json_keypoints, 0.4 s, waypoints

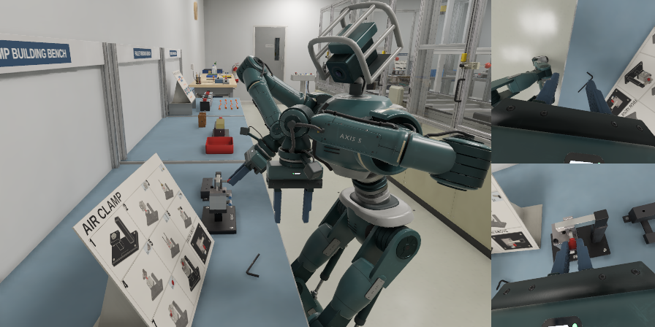R 428 1 142, 69 -15 -70, -21 -98 0, 14. L 382 359 180, 1 0 -100, 98 -21 1, 50. Base. Camera 661 1001 517, -25 -92 -30, -97 26 0
{"right": {"points": [345.2, 19.3, 226.9, 431.9, 17.5, 142.3, 424.6, -15.8, 142.4]}, "left": {"points": [381.0, 358.3, 300.4, 416.4, 351.0, 180.8, 348.1, 366.0, 180.1]}, "base": [0.0, 0.0, 0.000]}

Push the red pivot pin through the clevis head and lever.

{"right": {"points": [362.7, 15.3, 226.8, 448.0, 6.8, 142.2, 443.6, -12.9, 142.2]}, "left": {"points": [381.5, 358.9, 300.5, 416.4, 350.7, 180.7, 348.1, 365.6, 180.2]}}
